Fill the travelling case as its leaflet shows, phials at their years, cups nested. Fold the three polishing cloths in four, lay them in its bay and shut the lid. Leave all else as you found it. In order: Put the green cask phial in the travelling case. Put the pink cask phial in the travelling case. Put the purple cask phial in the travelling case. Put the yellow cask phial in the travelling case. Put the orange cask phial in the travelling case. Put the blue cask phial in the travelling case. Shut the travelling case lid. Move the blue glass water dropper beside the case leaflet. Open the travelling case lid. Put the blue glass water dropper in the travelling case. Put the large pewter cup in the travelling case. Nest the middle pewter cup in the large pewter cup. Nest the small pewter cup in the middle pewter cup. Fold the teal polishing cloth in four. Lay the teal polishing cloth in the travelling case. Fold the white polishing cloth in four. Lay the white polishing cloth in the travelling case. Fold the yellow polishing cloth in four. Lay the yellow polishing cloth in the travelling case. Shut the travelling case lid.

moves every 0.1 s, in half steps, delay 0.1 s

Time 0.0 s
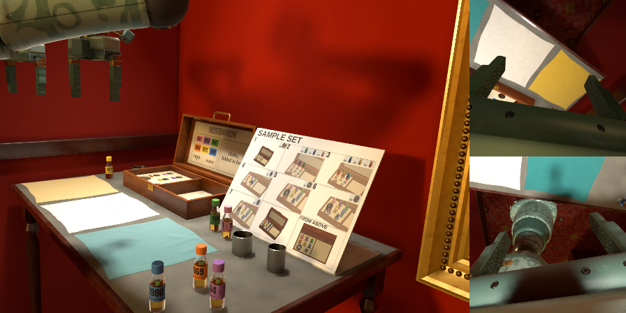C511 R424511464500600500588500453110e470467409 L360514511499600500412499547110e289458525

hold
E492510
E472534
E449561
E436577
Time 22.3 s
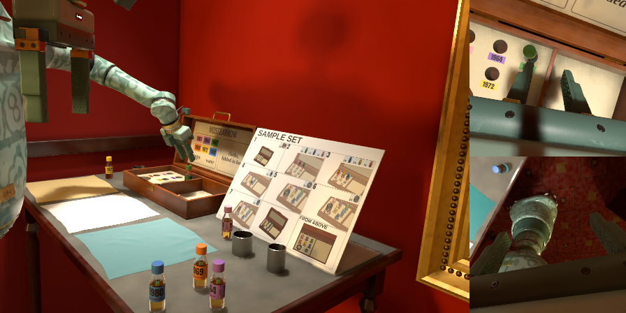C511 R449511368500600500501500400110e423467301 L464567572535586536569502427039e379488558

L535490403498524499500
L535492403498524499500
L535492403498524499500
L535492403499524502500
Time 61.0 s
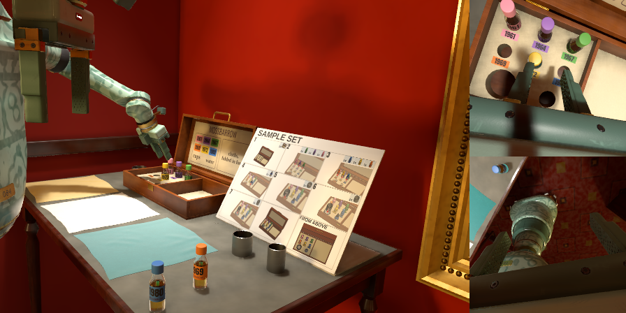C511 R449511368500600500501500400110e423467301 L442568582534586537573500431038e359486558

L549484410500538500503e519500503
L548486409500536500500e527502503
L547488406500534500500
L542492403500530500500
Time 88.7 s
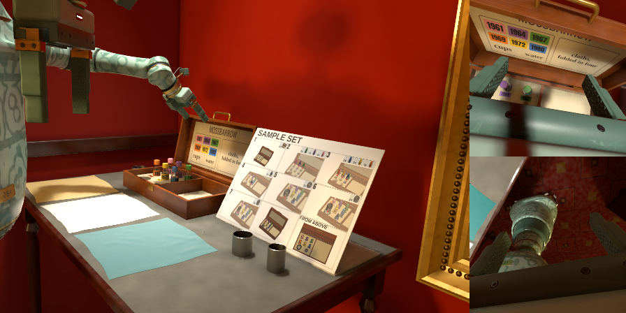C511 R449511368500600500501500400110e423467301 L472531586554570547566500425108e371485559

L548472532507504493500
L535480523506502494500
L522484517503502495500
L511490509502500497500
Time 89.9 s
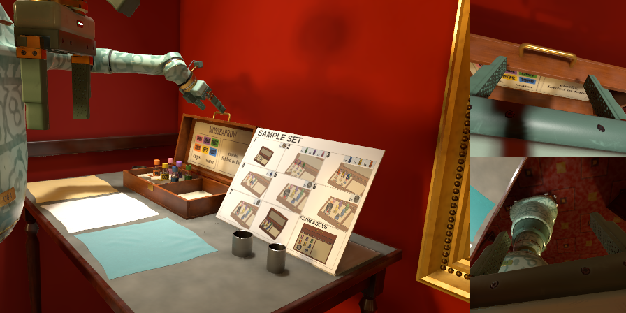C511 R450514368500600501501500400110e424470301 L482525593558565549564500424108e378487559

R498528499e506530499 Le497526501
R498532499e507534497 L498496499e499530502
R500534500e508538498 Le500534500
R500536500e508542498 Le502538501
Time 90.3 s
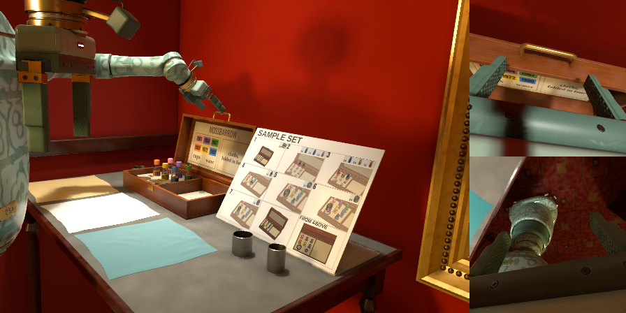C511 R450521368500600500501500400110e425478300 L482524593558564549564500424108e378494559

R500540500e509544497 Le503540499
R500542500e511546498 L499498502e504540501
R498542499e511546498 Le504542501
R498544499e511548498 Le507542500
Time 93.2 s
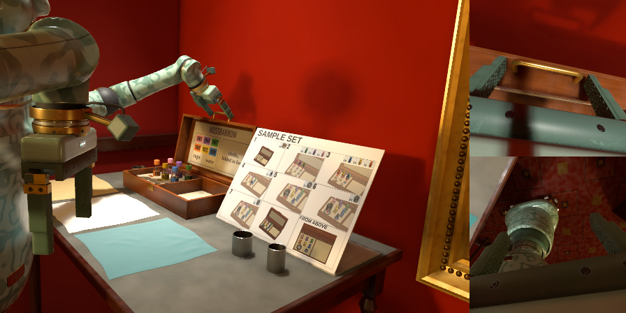C511 R449549368500600501501501400110e433508299 L490531600552573544564500423108e397519558

L504502505
L502500501
hold
L498500499500498500496
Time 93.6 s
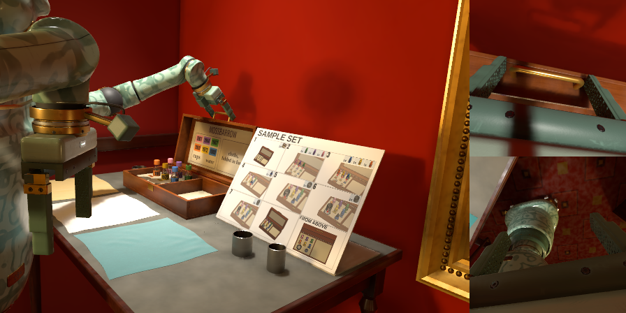C511 R449549368500600501501501400110e433508299 L491531601551575543564500423108e400519557

hold
hold
L498498499501500498496
hold
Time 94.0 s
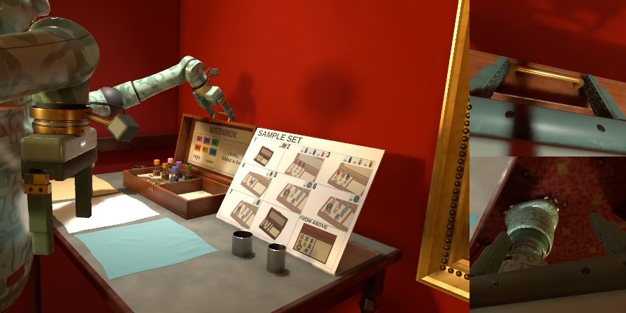C511 R449549368500600501501501400110e433508299 L491532601551574543565500424100e399519557

L498498499500502500496
L500500500
L500500500500500500496
hold
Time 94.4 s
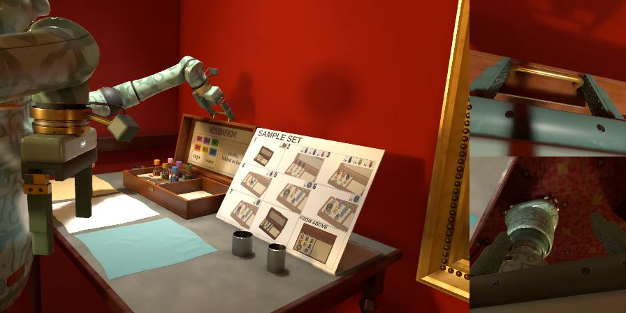C511 R449549368500600501501501400110e433508299 L491531601551574543564500424098e399519557

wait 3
L495498497
L488496492499500502500
L481492485496500502500
L474490481496500502500
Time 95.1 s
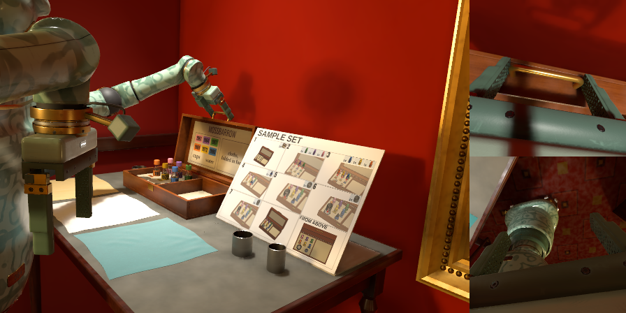C511 R449549368500600500501500400110e433508299 L490531600551575543564500423098e398519558

L469490475495498504500
L464490471495498504500
L459490468495498504500
L455492466494498506500
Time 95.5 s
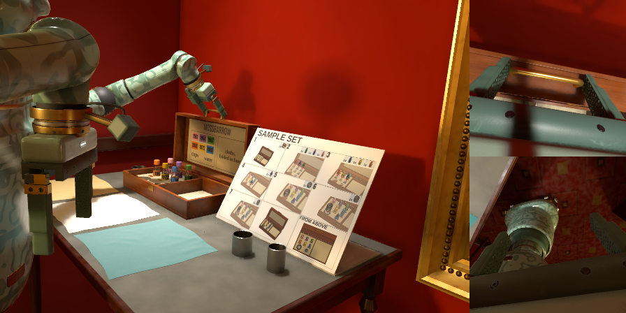C511 R449549368500600501501501400110e433508298 L482529593549577541564500423098e392519559

L455496463494498506500
L453498462494496506500
L452500464494496506500
L454502465494498506500
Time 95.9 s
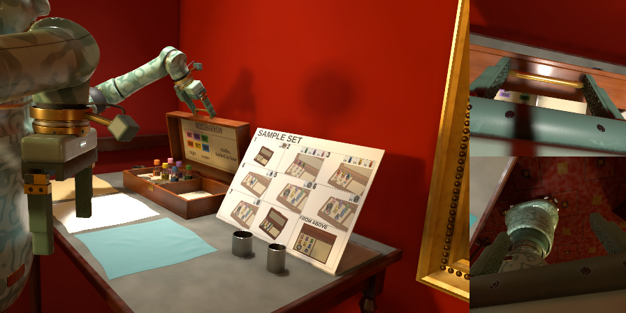C511 R449549368500600501501501400110e433508298 L473529585545581538564501423098e385520559

L454506465492498504500
L454508465492498504500e468510501
L454510465494498506500e472512499
L455512466495498504500
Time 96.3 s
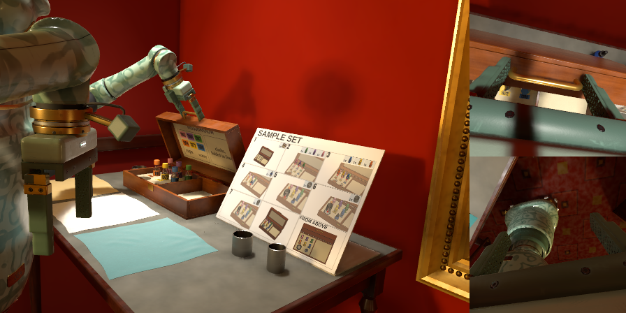C511 R450549368500600501501501400110e433508298 L465531578542583536564500423098e379521559

L459514468495498504500
L461514472495498504500
L468512479495500504500
L475508484496500502505
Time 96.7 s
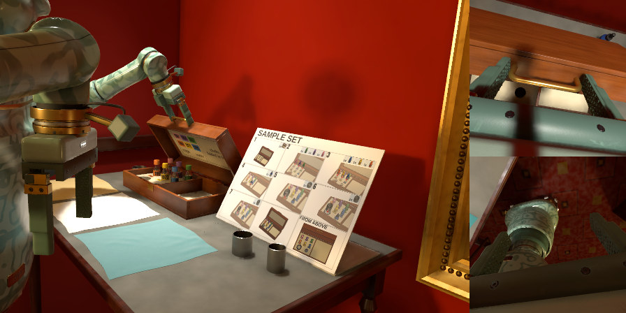C511 R450549368500600501501501400110e433508299 L457535572539586533564500423098e372522558

L481504490
L487500494497498501500
L491496499
hold
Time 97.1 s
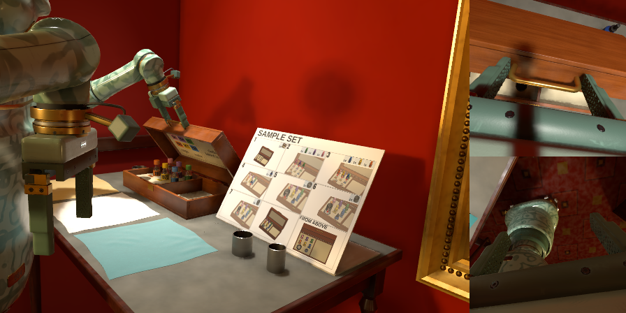C511 R450549368500600501501501400110e433508298 L454537569538587532564500423097e369523557

hold
L501490506
L507486512502500497500
L517480521503500495500
L526476529503500495500
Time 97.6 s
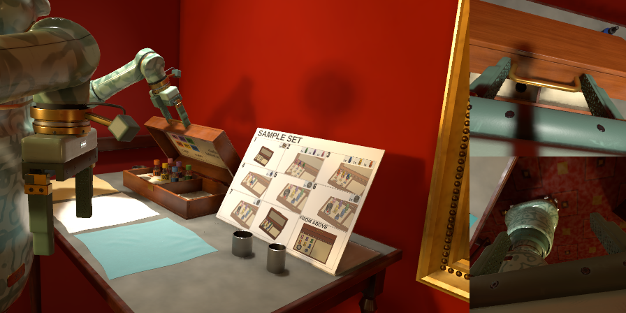C511 R450549368500600501501501400110e433508299 L456535571538586532564500424097e370523558

L536474536504500493500
L545474544507500493500
L551478550507500493500
L556482553507502493500
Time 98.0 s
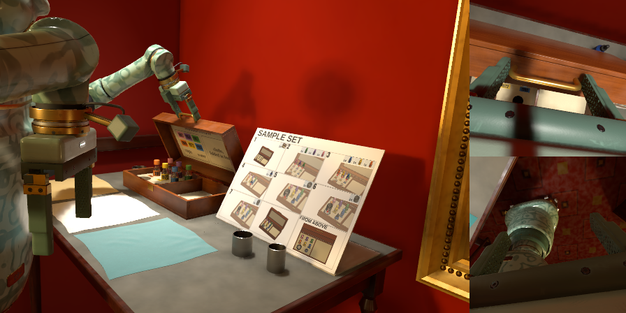C511 R449549368500600501501501400110e433508299 L464530578542584535565499424098e377521559

L558488555510502492500
L558494555510502492500
L557500552507502493500
L554506550507502493500
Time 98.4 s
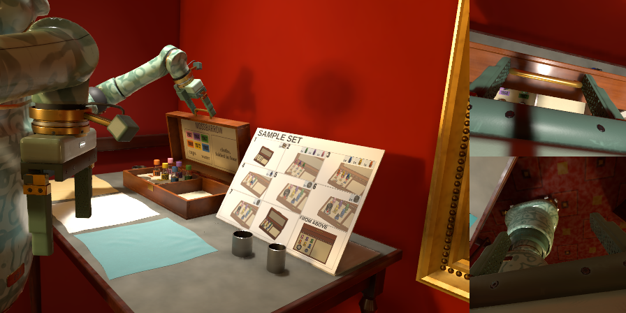C511 R449549368500600501501501400110e433508299 L476528588546580539565500424098e387519559

L550510545507502493500
L543512540506502494500
L537512534503502495500
L530512527503502495500
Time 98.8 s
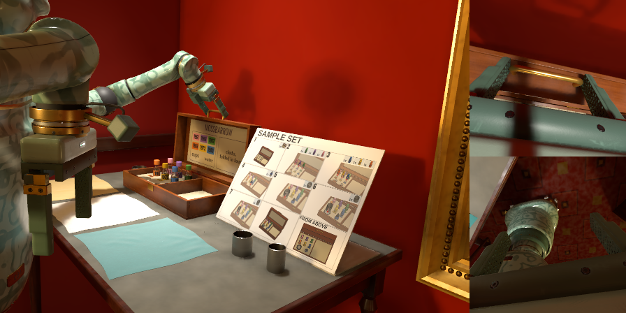C511 R449549368500600501501501400110e433508299 L487529597549576542565500424097e395519558

L521510519
L513508513
hold
hold
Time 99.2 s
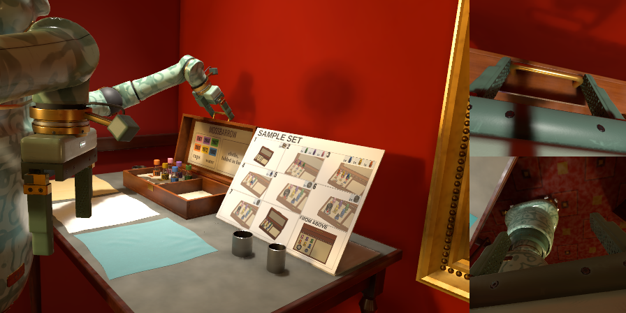C511 R449549368500600501501501400110e433508299 L491531601550575543565500424097e399519557

L501502503
hold
L501502503499500497513
hold
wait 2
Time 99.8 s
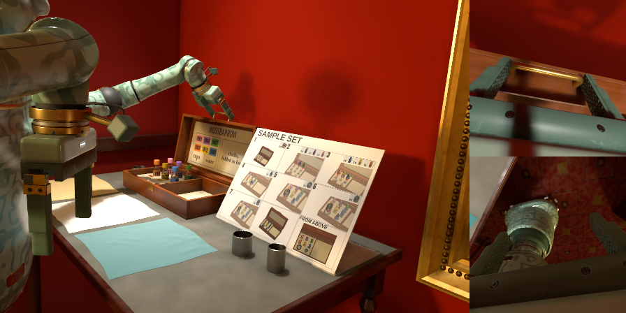C511 R449549368500600501501501400110e433508299 L491531601551574544565500424097e399519558

hold
hold
L499496497500502500500
L491484492
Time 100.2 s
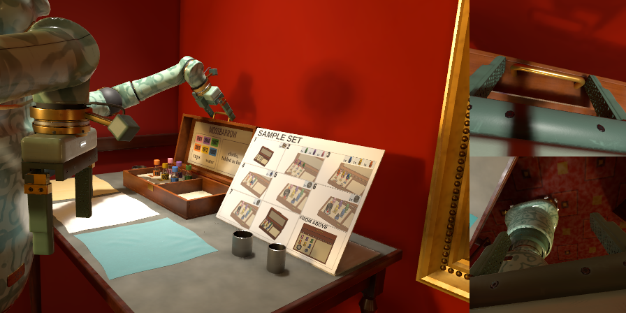C511 R449549368500600500501500400110e433508299 L491532601551574543565500424110e399519558

L483474486500502500496
L481472485502506504500
L484478487506512509496
L493486493510520511500
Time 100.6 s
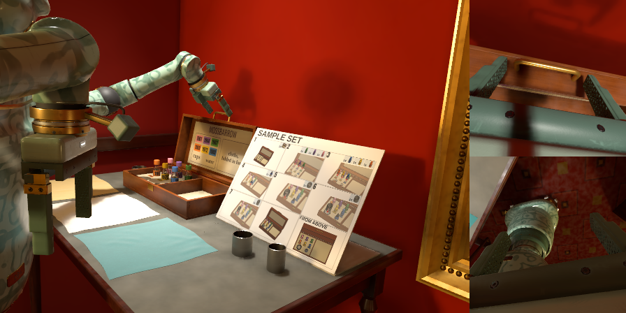C511 R449549368500600501501501400110e433508299 L488527598551575543562502422102e397518558

L498492496512526515496
L501496498515530517500
L500498500515530517496
L500498500513530516500
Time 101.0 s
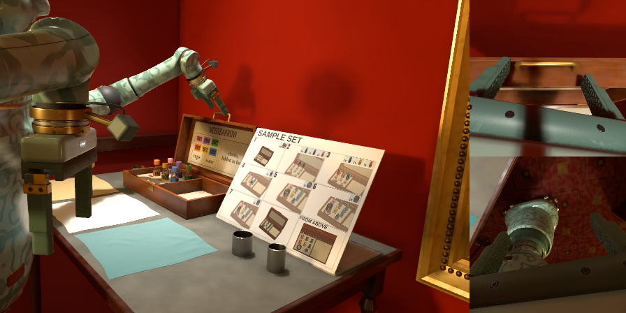C511 R449549368500600501501501400110e433508299 L487525598551576540544517412094e399518558

L500498500513530516496
L498498499515530517500
L498496499515530517496
L500496500512528518500
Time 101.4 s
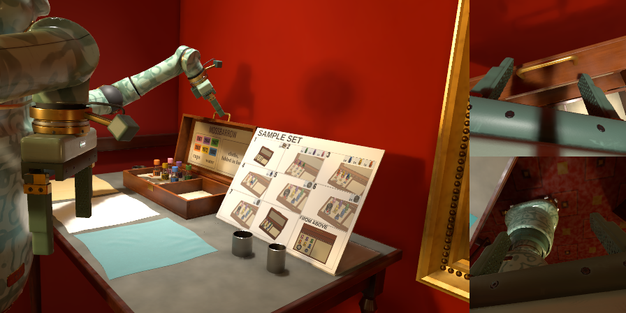C511 R449549368500600501501501400110e433508299 L487525598550579537520530407086e400517557

L500496500512528518496
L500498500515530517500
L499498502515530517496
Re501500498 L497498501513530516500e507488497
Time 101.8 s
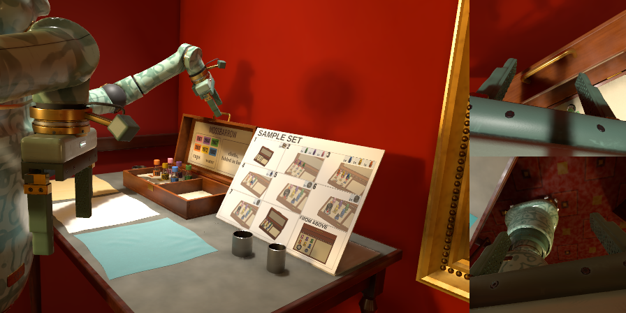C511 R449549368500600501501501400110e433508299 L488525598547581534495541409078e403516556

L498498499513528516496
L500496500515528517500
L500496500515530517496
L499496502513530516500
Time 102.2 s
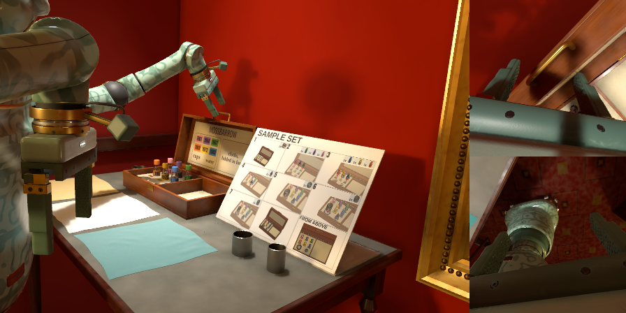C511 R449549368500600501501501400110e433508299 L488524598544584533470548418070e405513556

L497496501513528516496
L497498501513528516500
L499498502513526516496
L500496500511522512500
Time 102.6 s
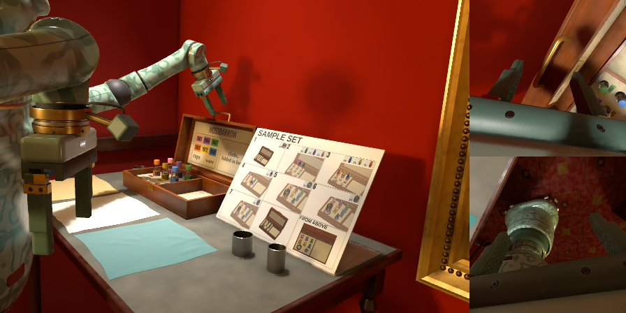C511 R449549368500600501501501400110e433508299 L487524598541585532449550430066e407512555

L498496499510520511496
L497498501506514509500
L499500502504510505496
L500500500
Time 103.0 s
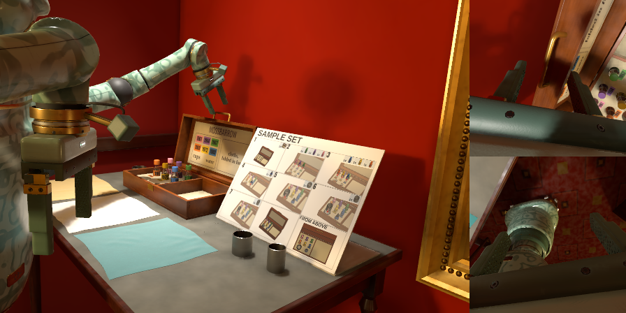C511 R449549368500600501501501400110e433508299 L487523598539587532436550442058e408511554

L498498499502502501496
L498498499
L498498499500500500496
hold
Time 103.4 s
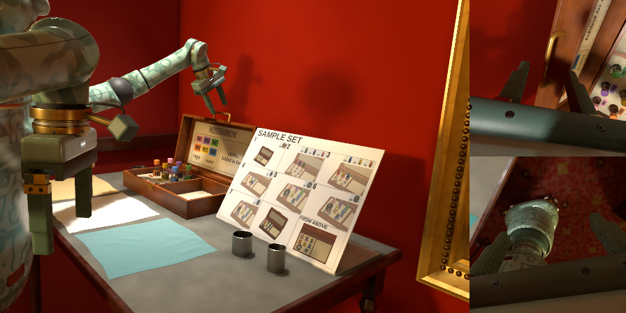C511 R449549368500600501501501400110e433508299 L487523598538587532434550444050e409511554

L500498500500500500496
hold
L500500500500500500496
hold
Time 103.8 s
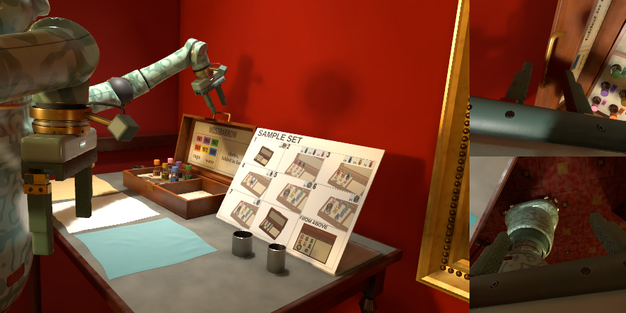C511 R449549368500600501501501400110e433508299 L488523598538587532434550444038e409511554

L497498501500498500496
hold
L498498499500500500496
hold
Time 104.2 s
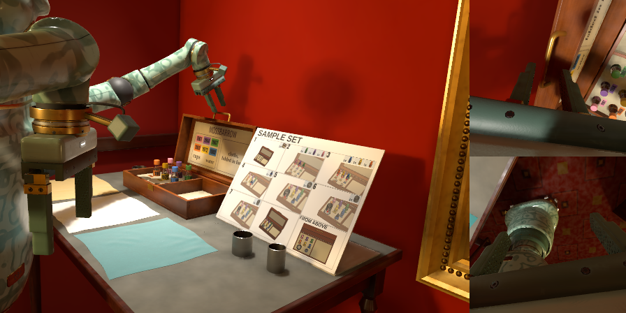C511 R449549368500600501501501400110e433508299 L487523598538587532434550444030e409511554

L500500500500500500494
L502504504
L506508506500498500500
L507512507
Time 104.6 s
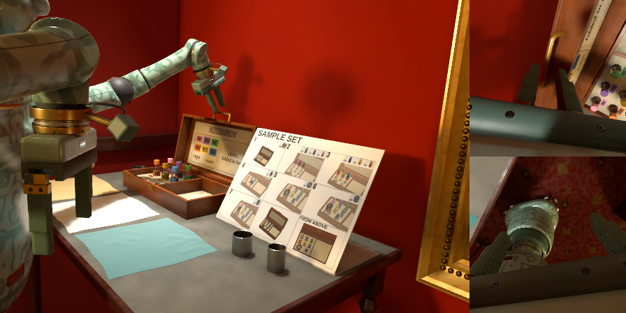C511 R449549368500600501501501400110e433508299 L488524599538587532434550444024e409511554

L508516505
L507518507
L507518507501500498497
L506516506501500498497
